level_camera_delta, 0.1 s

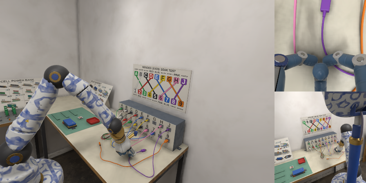R -23 554 707, 27 90 33, 12 31 -94, 16, tips 0 -14 133, 12 7 132, 18 -10 95. Base. Camera 561, 1 24 97, 100 -6 0

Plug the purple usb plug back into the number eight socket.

R504484503499500500499i500500500m500500500 B500500500
